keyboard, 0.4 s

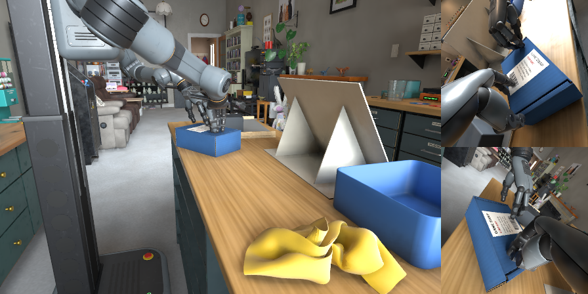R -24 205 950, 1 98 18, 3 -18 98, 0, tips 15 47 121, 24 50 124, 6 50 124, -13 52 121. L -95 203 1123, 10 99 14, -80 -1 60, 62, tips 17 -26 123, 29 -107 123, 6 -100 125, -13 -40 66. Base. Camera 1096, 0 27 96, 100 1 0

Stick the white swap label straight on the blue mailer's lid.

L> a31 f1 s24 index -1 7 2 middle 0 -10 -2
